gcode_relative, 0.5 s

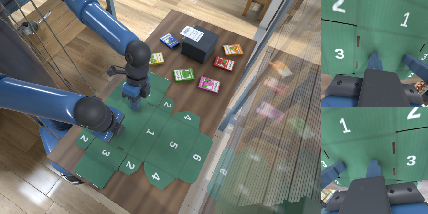R 453 -57 17, 1 23 -97, 0 -97 -23, 0. L 454 51 17, 2 -25 -97, 0 -97 25, 0. Base. Camera 692 -229 668, -21 43 -88, 88 48 3

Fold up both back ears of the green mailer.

T1 G91 G1 X-2.7 Y3.6 Z-0.1
T2 G91 G1 X-2.3 Y3.3 Z-0.1
M100 (base) -0.3 0.4 0.0
